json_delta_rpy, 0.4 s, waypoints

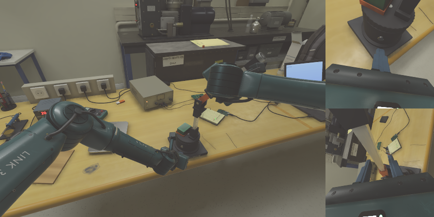R 590 -162 1124, 84 -28 -46, -53 -59 -61, 43. L 573 -50 793, 69 -33 -65, -44 -90 0, 0. Base. Head 3 34. Camera 117 5 1353, 82 4 -56, 5 -100 0

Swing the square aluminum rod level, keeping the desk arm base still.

{"right": {"position": {"x": -0.1, "y": -0.1, "z": 0.1}, "grip": 0.07}, "left": {"position": {"x": -0.5, "y": -0.5, "z": -1.7}, "rotation": {"roll": 0.0, "pitch": 0.2, "yaw": 0.0}}}
